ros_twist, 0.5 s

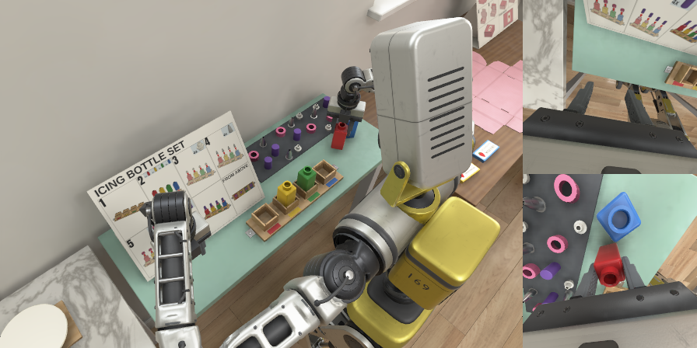R 385 -299 79, 0 0 -100, -87 -49 1, 42. L 320 370 193, 1 0 -100, -5 -100 0, 57. Base. Camera -37 497 947, 43 -43 -79, -70 -71 0

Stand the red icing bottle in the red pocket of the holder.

right_twist: {linear: {x: 0.013, y: 0.124, z: 0.123}, angular: {x: 0.00, y: 0.00, z: 0.31}}
right_gripper: {position: 0.032}
left_twist: {linear: {x: 0.000, y: 0.000, z: 0.000}, angular: {x: 0.00, y: 0.00, z: 0.00}}
left_gripper: {position: 0.057}
cmd_vel: {linear: {x: 0.000, y: 0.000}, angular: {z: 0.000}}
